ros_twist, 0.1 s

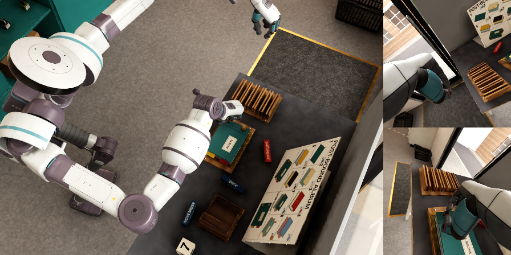R 761 161 918, -1 0 -100, 77 63 -1, 4, tips 24 40 134, 27 72 136, 9 56 79. L 819 476 1123, -1 -1 -100, -97 26 0, 2, tips 21 -41 153, 24 -74 155, 9 -54 92. Base. Camera 845 -683 2372, -14 47 -87, 97 25 -1

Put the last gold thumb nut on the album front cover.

right_twist: {linear: {x: 0.012, y: 0.004, z: -0.011}, angular: {x: 0.00, y: 0.00, z: 0.00}}
right_gripper: {position: 0.000}
right_thumb: {thumb_x: 0.000, thumb_y: 0.000, thumb_z: 0.000}
right_index: {index_x: 0.000, index_y: 0.000, index_z: 0.000}
right_middle: {middle_x: 0.000, middle_y: 0.000, middle_z: 0.000}
left_twist: {linear: {x: 0.000, y: 0.000, z: 0.000}, angular: {x: 0.00, y: 0.00, z: 0.00}}
left_gripper: {position: 0.002}
left_thumb: {thumb_x: 0.000, thumb_y: 0.000, thumb_z: 0.000}
left_index: {index_x: 0.000, index_y: 0.000, index_z: 0.000}
left_middle: {middle_x: 0.000, middle_y: 0.000, middle_z: 0.000}
cmd_vel: {linear: {x: 0.000, y: 0.000}, angular: {z: 0.00}}
